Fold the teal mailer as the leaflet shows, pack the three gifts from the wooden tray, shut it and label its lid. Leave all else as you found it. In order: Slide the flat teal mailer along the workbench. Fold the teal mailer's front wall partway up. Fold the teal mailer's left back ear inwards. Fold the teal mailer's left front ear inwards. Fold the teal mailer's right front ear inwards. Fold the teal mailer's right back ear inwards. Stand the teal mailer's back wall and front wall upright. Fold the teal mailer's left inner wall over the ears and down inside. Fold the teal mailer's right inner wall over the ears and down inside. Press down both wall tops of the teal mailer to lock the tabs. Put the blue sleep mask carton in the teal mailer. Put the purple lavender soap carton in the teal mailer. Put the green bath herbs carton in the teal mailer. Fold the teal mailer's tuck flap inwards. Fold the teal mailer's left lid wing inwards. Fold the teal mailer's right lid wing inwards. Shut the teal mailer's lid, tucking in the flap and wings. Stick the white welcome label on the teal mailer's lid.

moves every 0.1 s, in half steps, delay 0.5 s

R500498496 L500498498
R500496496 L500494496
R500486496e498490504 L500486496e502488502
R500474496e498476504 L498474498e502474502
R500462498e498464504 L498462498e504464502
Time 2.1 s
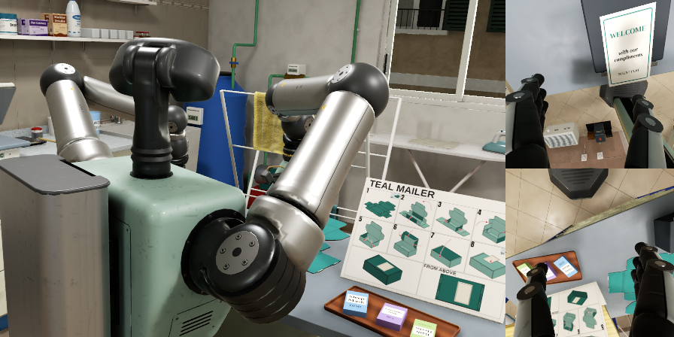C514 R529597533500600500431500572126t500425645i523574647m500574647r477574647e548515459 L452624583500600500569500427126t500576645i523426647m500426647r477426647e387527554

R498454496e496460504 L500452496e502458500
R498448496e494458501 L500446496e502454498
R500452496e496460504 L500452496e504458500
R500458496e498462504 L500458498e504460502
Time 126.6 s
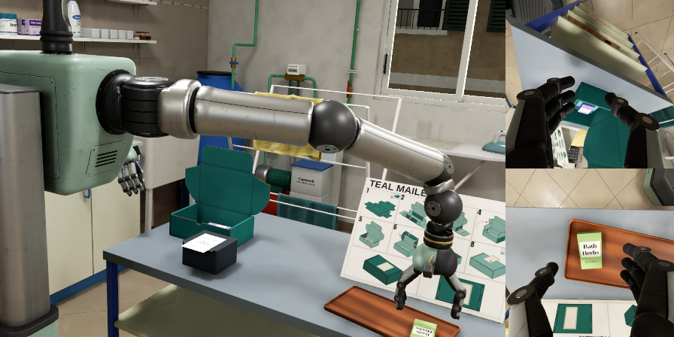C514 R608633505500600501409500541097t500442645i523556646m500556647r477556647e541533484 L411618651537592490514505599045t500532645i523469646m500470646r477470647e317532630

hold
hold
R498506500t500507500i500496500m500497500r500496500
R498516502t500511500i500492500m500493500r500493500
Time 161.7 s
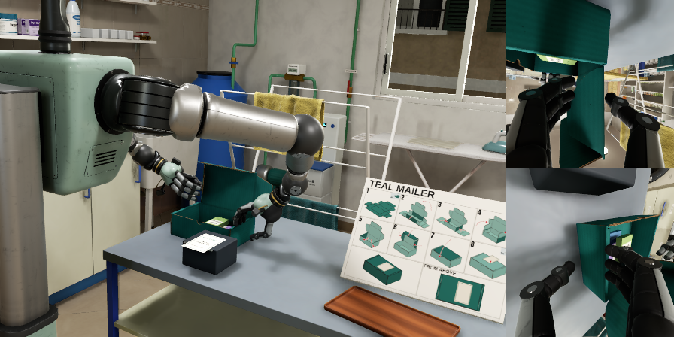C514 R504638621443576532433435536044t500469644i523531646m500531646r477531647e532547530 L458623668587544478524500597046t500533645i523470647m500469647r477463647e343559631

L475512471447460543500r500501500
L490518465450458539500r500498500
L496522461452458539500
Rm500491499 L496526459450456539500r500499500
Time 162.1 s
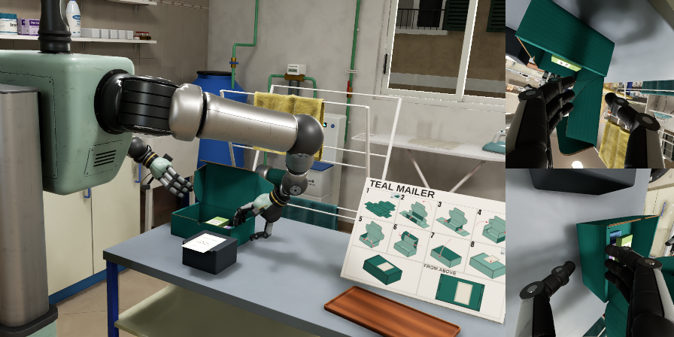C514 R504638621444576532433435536044t500469644i523531646m500530646r477531647e533547530 L447622668578559479504529596045t500533645i523470647m500470647r477469646e337553632

L498526462452456535500r500501500
L497532470461464530500
L498534480472474521500
L499536488485486512500
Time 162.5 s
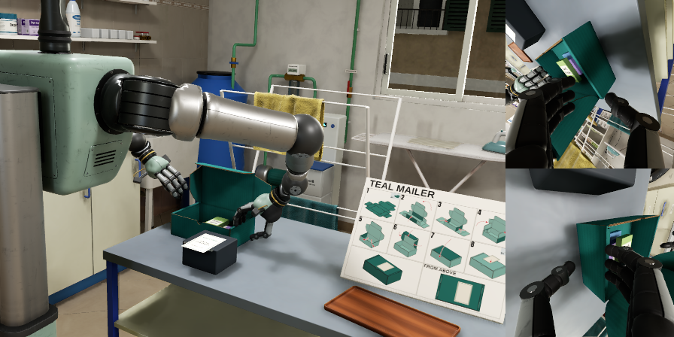C514 R504638621444576532433435536044t500469644i523531646m500531646r477531647e532547530 L442626661565573477462557573045t500533645i523470647m500470647r477469646e337553632

L500536496
L502528500
L500520500
hold
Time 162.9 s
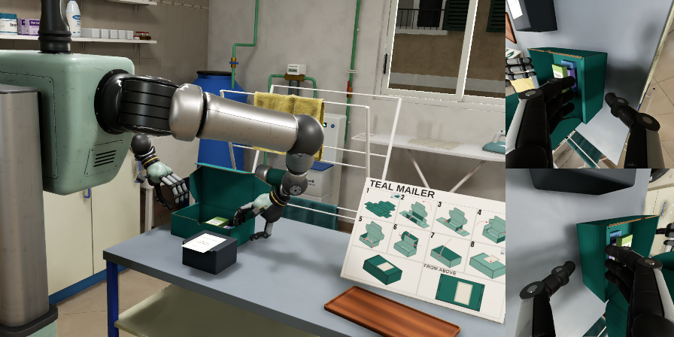C514 R504638621444576532433435536044t500469644i523531646m500531646r477531647e532547530 L441632654555578471433562541045t500533645i523470647m500470647r477469646e343556632

hold
Lm500503500
Li500503500r500503501
R497530488 L500514498m500504500
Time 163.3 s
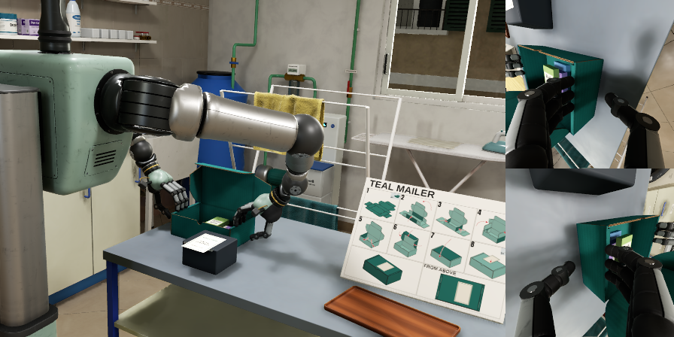C514 R504638621444576532433435536044t500469644i523531647m500530646r477531647e532547530 L441637654555578470432562538047t500533645i523468647m500468647r477468646e345558631

R499518490 L500520498i500504499
R501502490i500483497 L498528498m500505499r500504500
R509482491499498492500 Li500505500r500505500
R521464492507494489500 L496526496i500506500m500507499r500507500
R539456496528478481500i500489497m500499500r500501500e517466470 Li500508500m500509499
R546464499549462473500i500509502m500506501r500504500e520472460 Li500509500m500510500r500509500
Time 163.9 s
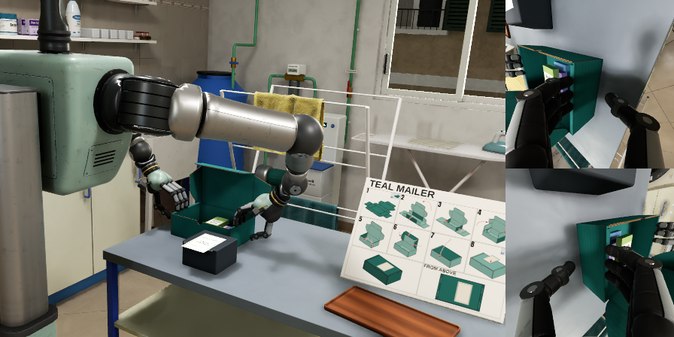C514 R504638621444576532433435536044t500469644i523530647m500530646r477530647e532547530 L441637654555578470432563538048t500533645i523467647m500467647r477467647e345559631

R554472500557454470500i500514503m500508501r500505500e515478451 Li500509500m500510500r500510500
R558474502560454468500i500514502 Li500510500m500510500
R559478510558456466500 Lm500510500r500510500
R562482521556456464500i500504500r500501500 Li500510500m500510499
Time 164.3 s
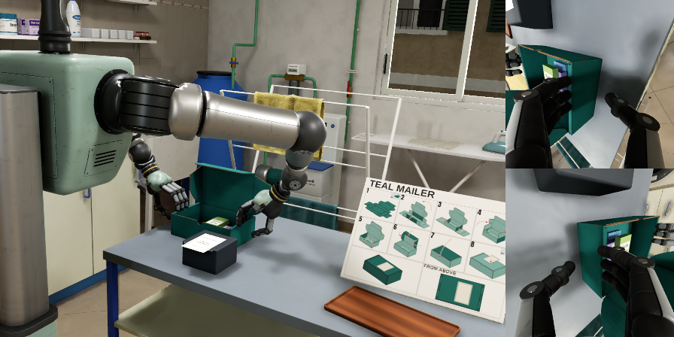C514 R507632620448578534427438531036t500469644i523516644m500523646r477525647e535542525 L441638654556577469433564538050t500533645i523465646m500465646r477465647e344559631

R566486537555456459500 Lm500510499r500510499
R567492553549462459500 Lm500510499
R561496573533474471500 Lm500510499
R547498585516488486500 Li500510499m500510499
